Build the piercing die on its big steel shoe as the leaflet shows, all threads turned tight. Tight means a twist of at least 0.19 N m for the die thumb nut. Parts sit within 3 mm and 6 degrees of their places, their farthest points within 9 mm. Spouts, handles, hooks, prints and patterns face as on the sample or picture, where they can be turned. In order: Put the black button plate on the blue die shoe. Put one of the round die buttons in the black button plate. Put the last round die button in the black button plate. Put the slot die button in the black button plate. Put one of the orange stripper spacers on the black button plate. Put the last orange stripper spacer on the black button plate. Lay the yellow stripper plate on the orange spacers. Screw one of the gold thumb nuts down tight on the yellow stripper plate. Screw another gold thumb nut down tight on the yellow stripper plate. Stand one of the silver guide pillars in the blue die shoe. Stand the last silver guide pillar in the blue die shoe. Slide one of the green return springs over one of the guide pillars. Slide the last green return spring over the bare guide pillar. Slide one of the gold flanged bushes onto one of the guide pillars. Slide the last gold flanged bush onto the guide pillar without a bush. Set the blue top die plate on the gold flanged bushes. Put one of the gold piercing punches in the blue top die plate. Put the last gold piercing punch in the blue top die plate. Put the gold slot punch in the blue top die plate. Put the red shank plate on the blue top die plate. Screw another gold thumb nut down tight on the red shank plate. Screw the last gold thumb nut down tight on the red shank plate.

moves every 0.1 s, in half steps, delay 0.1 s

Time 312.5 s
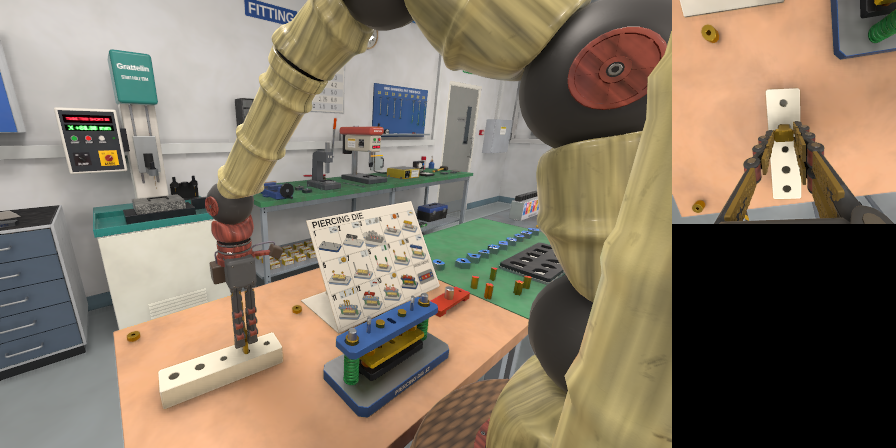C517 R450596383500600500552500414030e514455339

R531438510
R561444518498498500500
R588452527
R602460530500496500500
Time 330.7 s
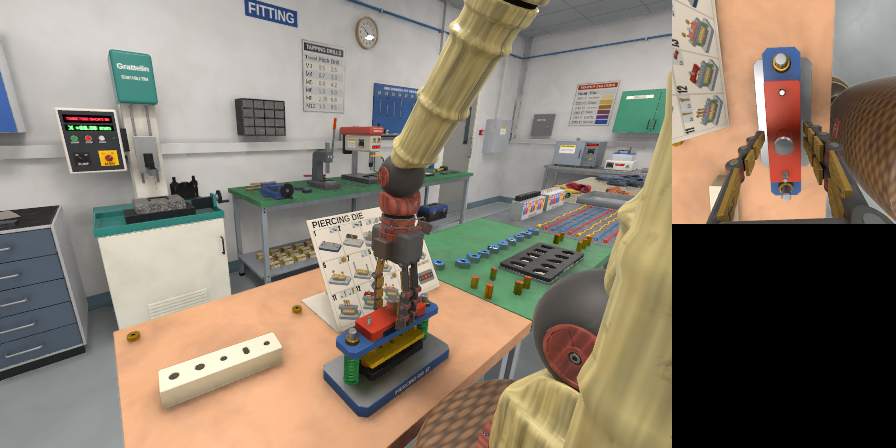C517 R528584384500600500561500421062e557439318

R488428501
R468418506500498500482
R437438514500494500500
R411470519498492500500
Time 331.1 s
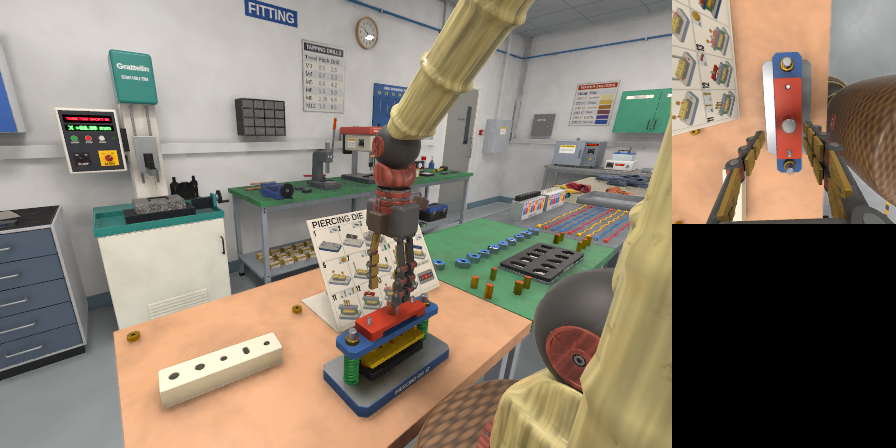C517 R523569385500600501562501421062e560436311

R397502522498492500500
R393518522498492502500
R395524518500492504500
R395522514500490504500
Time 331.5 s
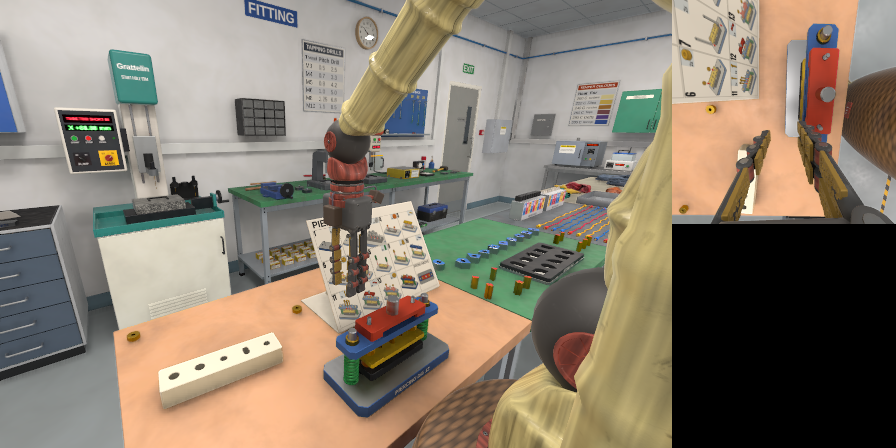C517 R501570389501600500566499425044e552437320

R397522514500490502500
R395524514500492502500
R395526516500492502500
R395524516500490504500
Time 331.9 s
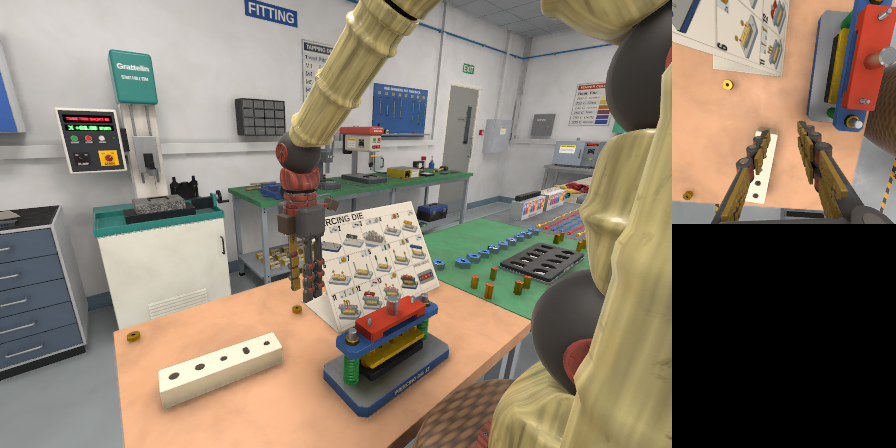C517 R479575392501600500571499429044e539442331

R395524516500490504500
R395524514502492502500
R395524512502492502500
R395524514500492502500
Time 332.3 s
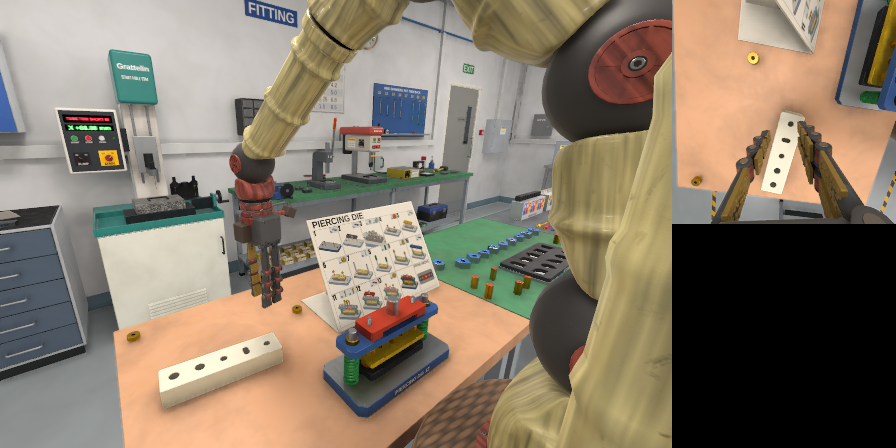C517 R456581395501600500575499434044e524449339

R395524514500490504500
R395526516500490504500
R395526514500492502500
R395524514500492502500
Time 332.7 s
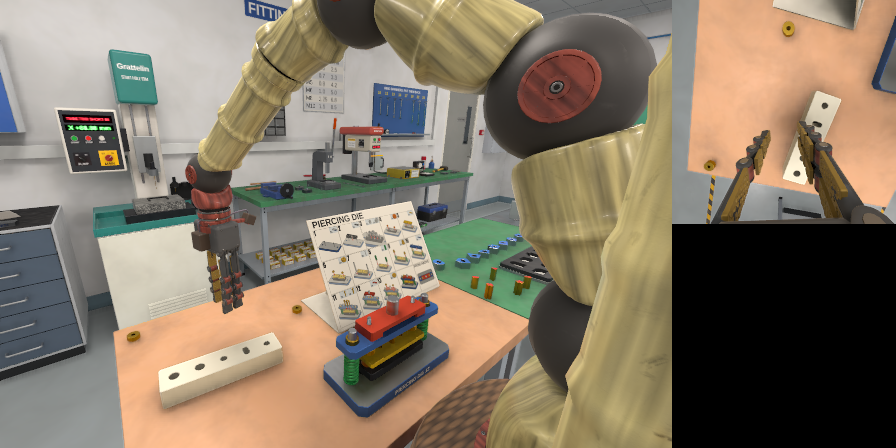C517 R434586398501600500579499439044e508459345

R395524514500490502500
R395524514502490502500
R395524514502492502500
R395524514500492504500
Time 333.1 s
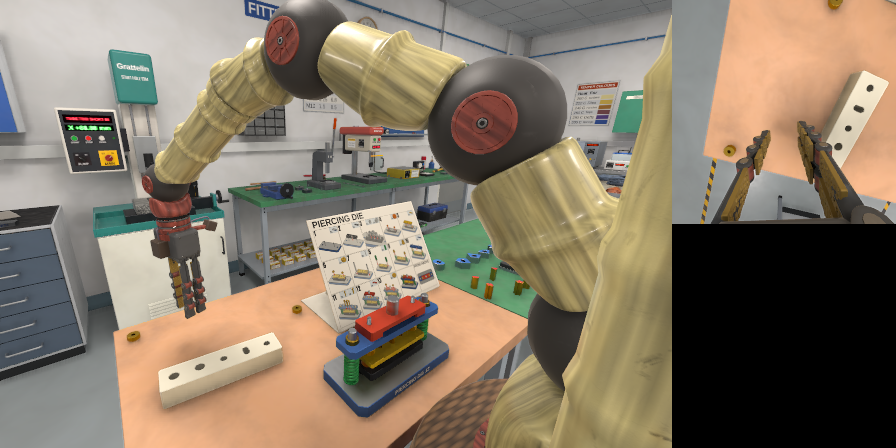C517 R411591400501600500583499445044e493472350

R397526514500492504500
R399528514500492502500
R403528514502494502500
R411528513502496502500
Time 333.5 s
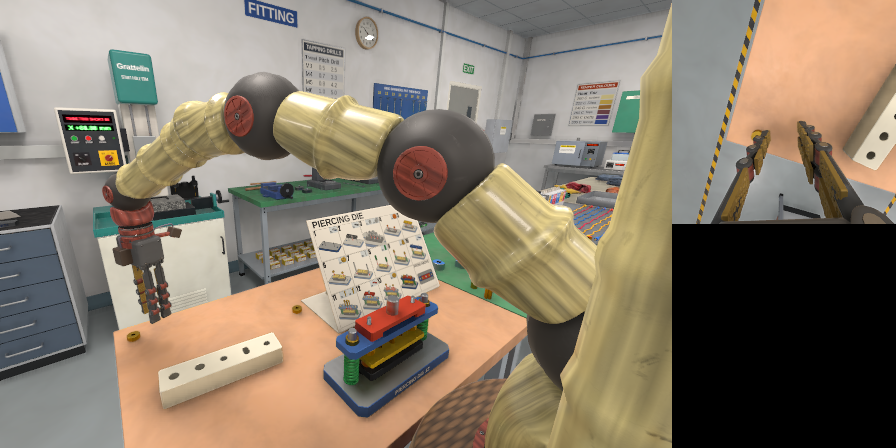C517 R389597403501600499586499450044e478491354

R430528510
R452530505
R476524503
R494516500
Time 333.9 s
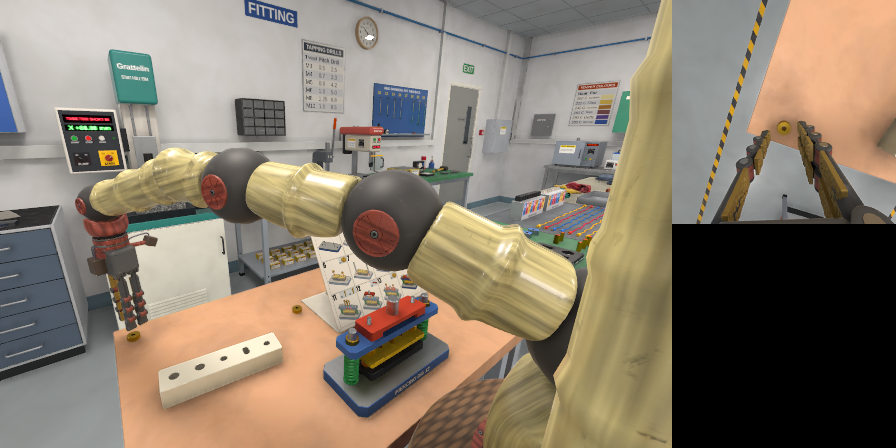C517 R375604405501600500587499451044e468515356

R504508500
R508504498
R508502498
hold
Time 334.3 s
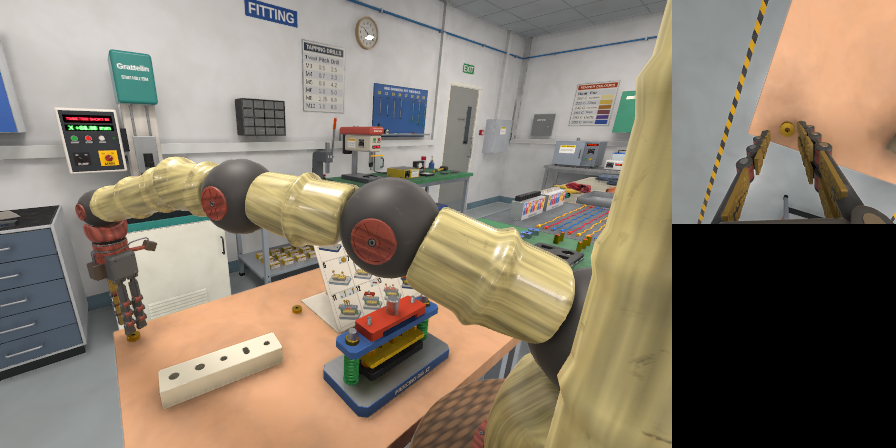C517 R374606405501600500587500450044e467519356

R506498498
hold
hold
hold
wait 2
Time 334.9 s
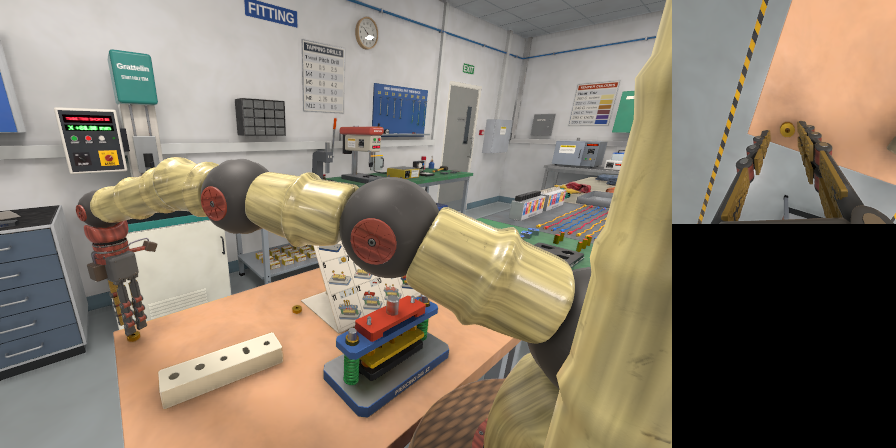C517 R374606405500600500587500450044e467519356

R508494496
R510494493
Re500534500
hold
R508496498
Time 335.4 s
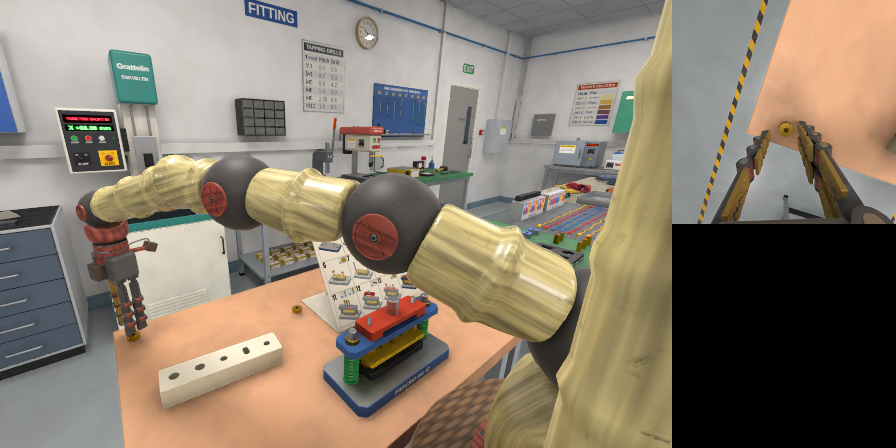C517 R375606405500600500587500450044e467517356

hold
R506498498
R508510494500500502500
R512522491
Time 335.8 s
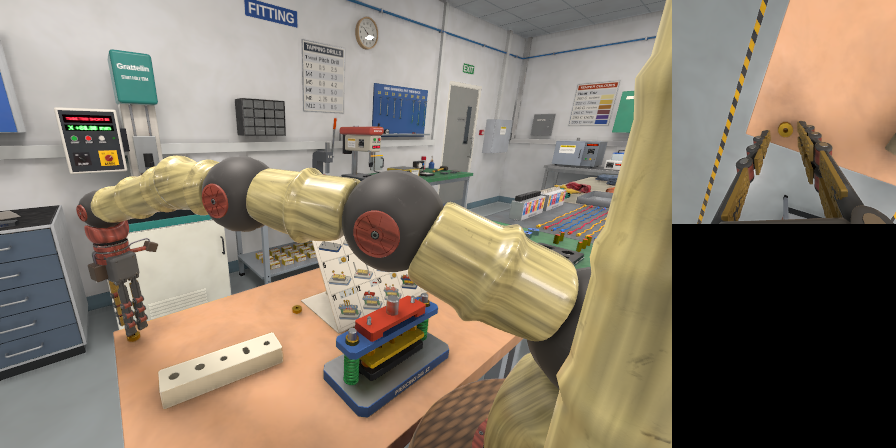C517 R375606405500600500587500450044e467518356

R512524493
R508522496500498500500
R506514498
R506508498
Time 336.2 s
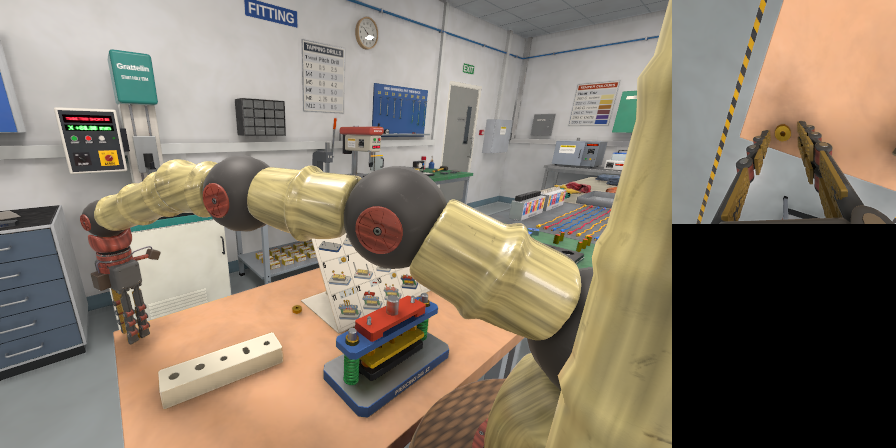C517 R376612404500600500587500451044e467518356

hold
hold
R504494498500500500460
R504496498500500500460
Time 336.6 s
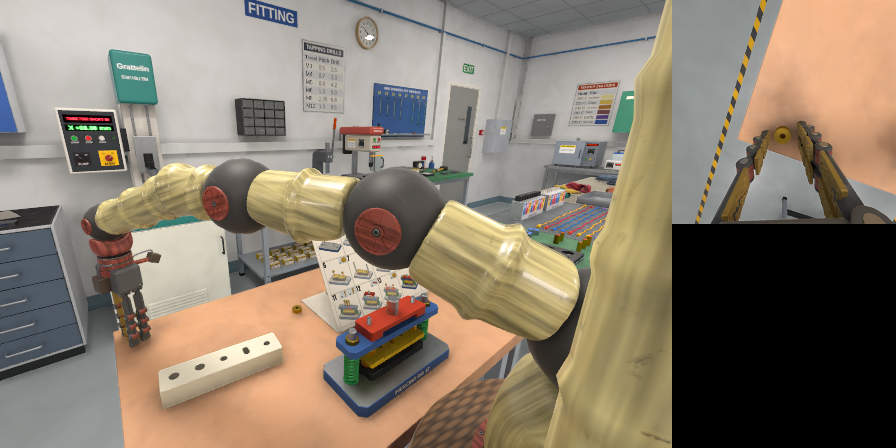C517 R376613404500600500587500451044e467518356

R504496498500500502460
Re496538504
R506494498
hold
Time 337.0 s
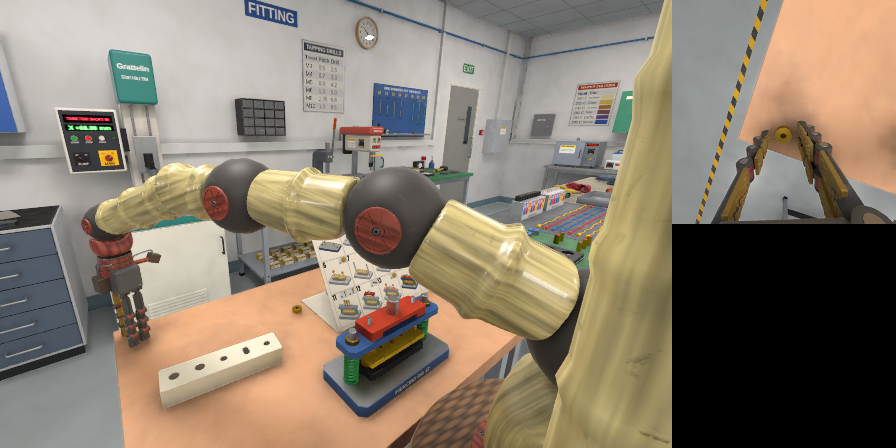C517 R375613404499600500587501451043e468519356

R506496498500500500462
hold
hold
hold
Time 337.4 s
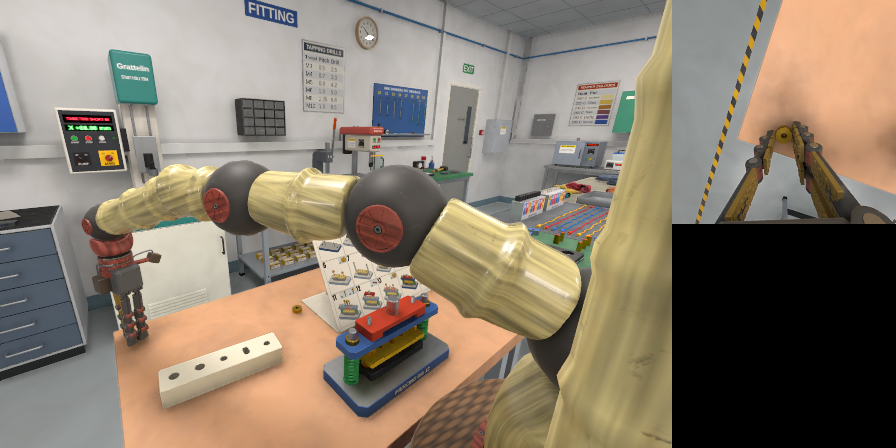C517 R376613404500600500587500451026e468519356

hold
hold
hold
hold
R508474498
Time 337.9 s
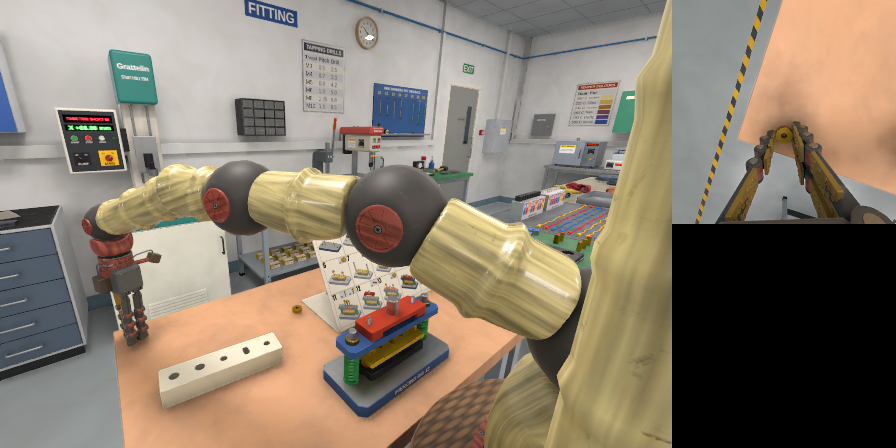C517 R376613404500600500587500451026e468519356

R514454495
R535436490500498500500
R563434484500494500500
R585438481500488500500
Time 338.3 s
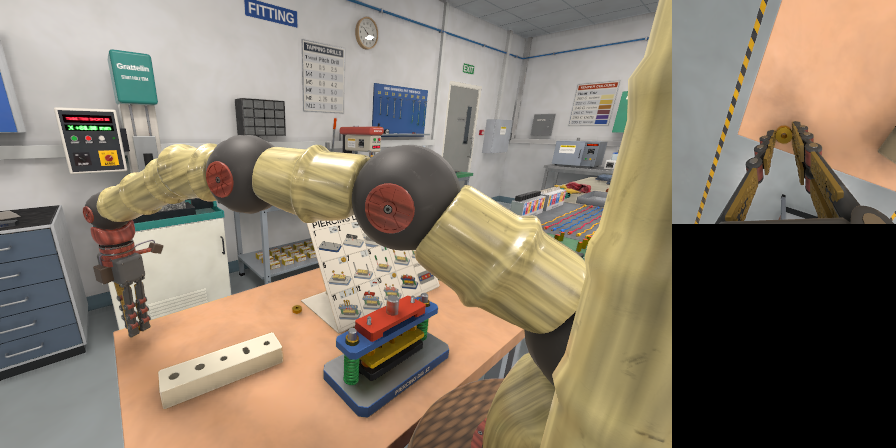C517 R380605403499600500588501452026e470510355

R597448478500482498500
R603462476498480498500
R603468476498480498500
R603472476500480498500
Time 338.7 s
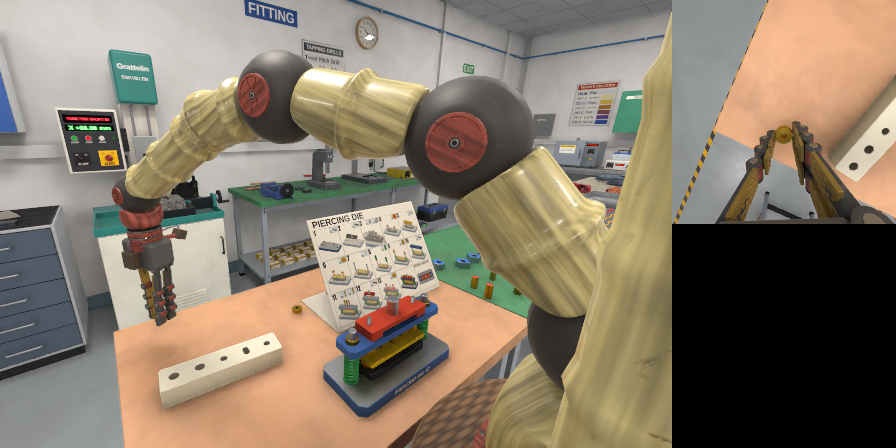C517 R400595399498600500593502463026e484486350

R603472476500480498500
R605472476500478498500
R605472476498478498500
R605472476498480498500
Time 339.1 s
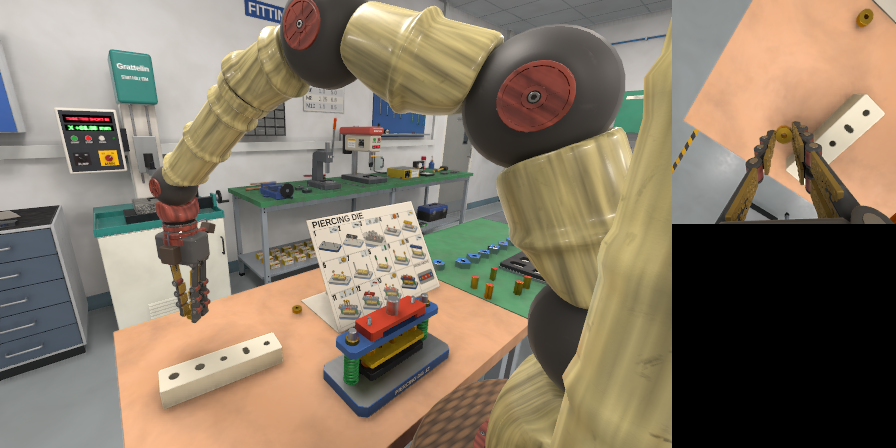C517 R422590394498600501598502478026e499470345

R603472476500480498500
R605472476500480498500
R603472476500478496500
R603472478500478498500
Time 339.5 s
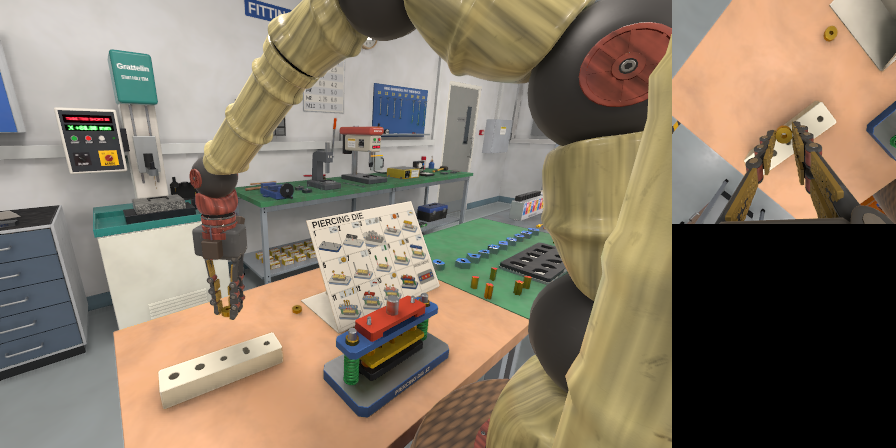C517 R443585390498600500600502492026e514458339

R603472478500480498500
R605474478500480498500
R603472478500478498500
R603472476498478498500
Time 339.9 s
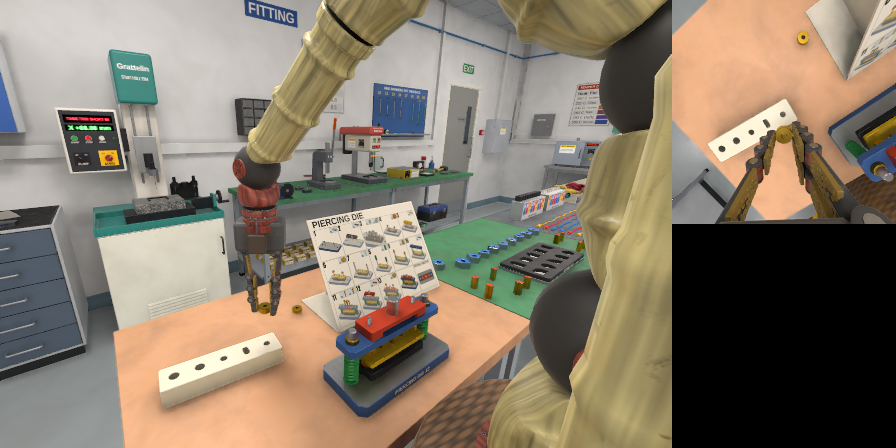C517 R465580385498600501600502508026e529449332

R603472476500480498500
R603472478500480498500
R603472478500480498500
R603474478500480498500
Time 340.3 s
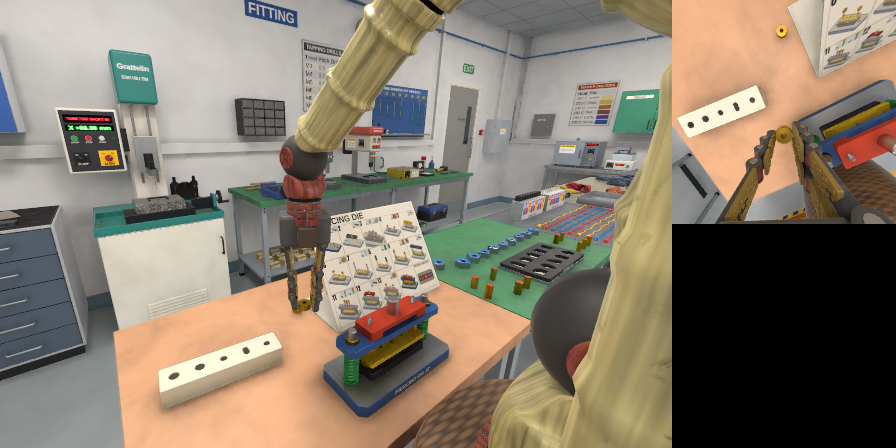C517 R486575381498600500597502522026e545443322

R603474478500480496500
R603478480500484496500
R597482480500490498500
R577496483
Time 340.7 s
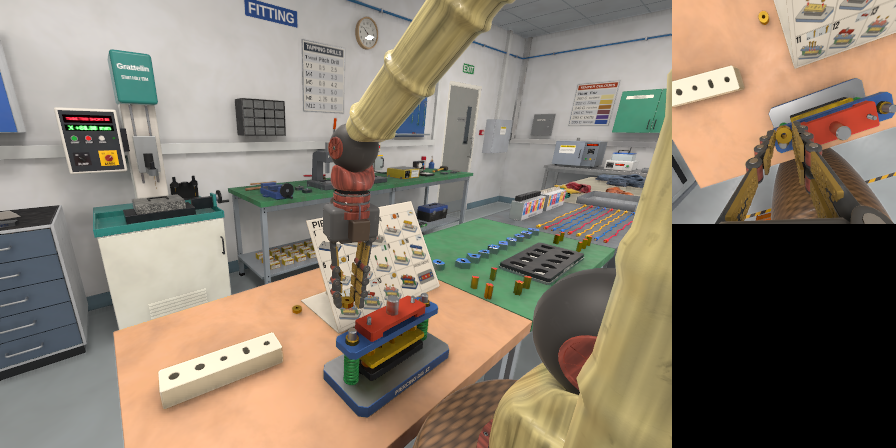C517 R507571376498600500594502534026e558440311

R551508489
R526514496
R508510502
R502504502
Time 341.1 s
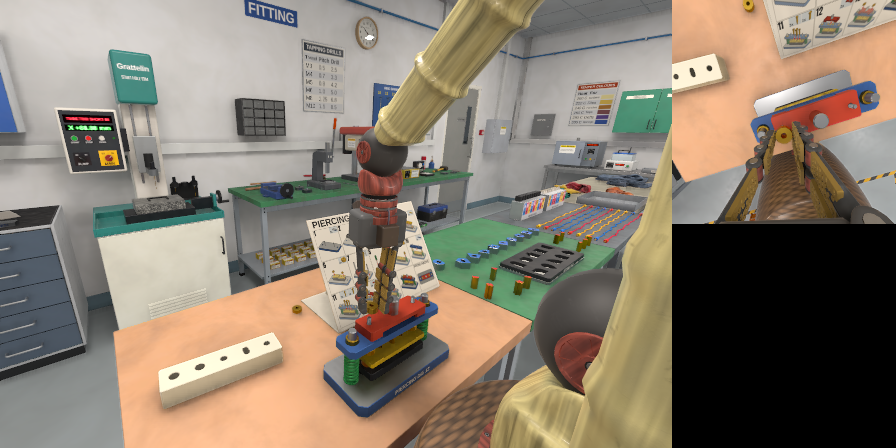C517 R516573375499600500594501535026e562440305

Re485478523
hold
Re489486517
hold
